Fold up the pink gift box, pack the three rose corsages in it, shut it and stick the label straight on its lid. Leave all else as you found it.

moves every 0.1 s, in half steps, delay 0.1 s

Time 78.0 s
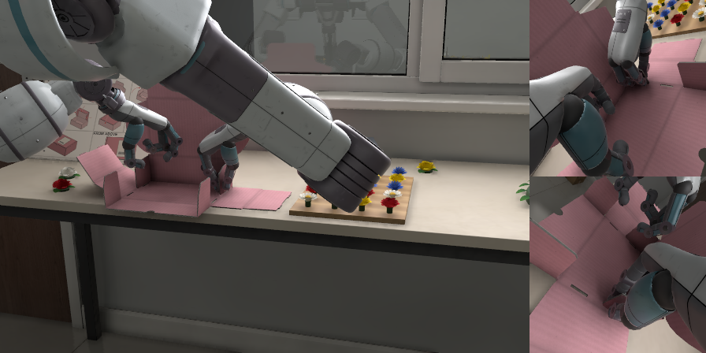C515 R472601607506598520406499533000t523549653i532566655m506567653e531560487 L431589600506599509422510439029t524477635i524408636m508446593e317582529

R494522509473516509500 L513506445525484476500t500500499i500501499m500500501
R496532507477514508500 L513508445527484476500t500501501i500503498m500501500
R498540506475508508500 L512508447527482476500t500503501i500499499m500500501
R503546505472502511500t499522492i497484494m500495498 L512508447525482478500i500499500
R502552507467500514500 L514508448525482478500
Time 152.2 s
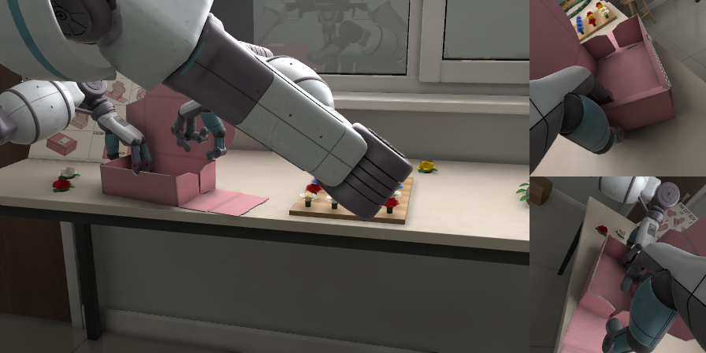C515 R465579587493599509419489558029t524523635i525591635m508554593e540559472 L406605631497600494403499525004t519447651i530426654m506419652e326563552

R578528502501508504500t500501498i500499500m500501500
R576530502500508506500t500500499i500498499
R574534503500508506500t501503499i501496499m500500498
R564542502499508504500t501500499i500502500m500499500
R551552501499506502500t500500499m500500501
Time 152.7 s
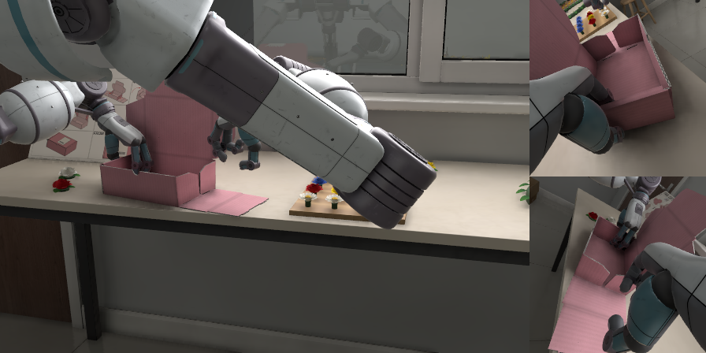C515 R483585587489599510423485562025t524526634i525587634m508555592e544558463 L406605631497600494403499525004t519447651i530426654m506419652e326563552

R537560502i499504501m500500502
R525564500
R514562502
R510556503
R506548502
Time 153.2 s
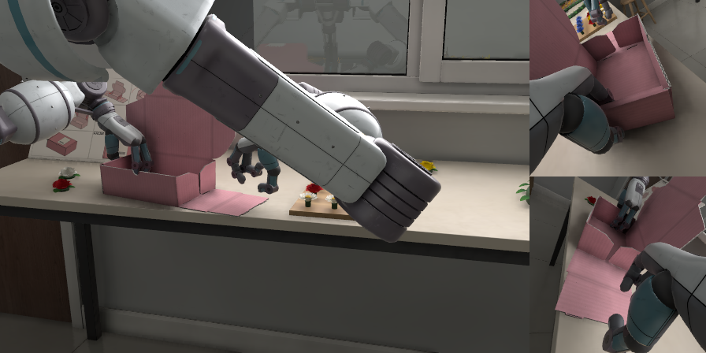C515 R492599586488599511425484564026t524526633i525590635m508554593e543561458 L406605631497600494403499525004t519447651i530426654m506419652e326563552

R503538503
R501530504
R501526504
R499518502
hold
